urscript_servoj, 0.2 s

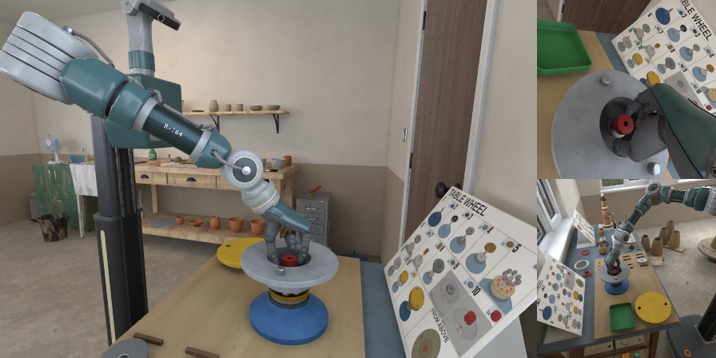R joints 94 55 -124 91 91 -23 2, 586 -228 141, -1 -1 -100, 83 56 -2, 24, tips 14 20 124, 15 74 125, 6 43 71, -10 41 62, -22 40 55. Torso joints 799. Base. Camera 701 -738 400, -29 94 -17, 95 30 1
servoj([1.6448, 0.9551, -2.1680, 1.5851, 1.5824, -0.4072, 0.0282])
rq_move(192)
set_thumb([0.014, 0.020, 0.124])
set_index([0.015, 0.074, 0.125])
set_middle([0.006, 0.043, 0.071])
set_ring([-0.010, 0.041, 0.062])
set_little([-0.022, 0.040, 0.055])
set_torso([0.799])
set_base([0.000, 0.000, 0.0000])

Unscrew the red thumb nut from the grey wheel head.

servoj([1.7009, 0.9410, -2.2396, 1.6574, 1.1777, -0.4316, 0.6280])
rq_move(193)
set_middle([0.007, 0.044, 0.073])
set_ring([-0.010, 0.040, 0.065])
set_little([-0.022, 0.040, 0.057])
set_torso([0.796])
set_base([0.000, 0.000, -0.0006])
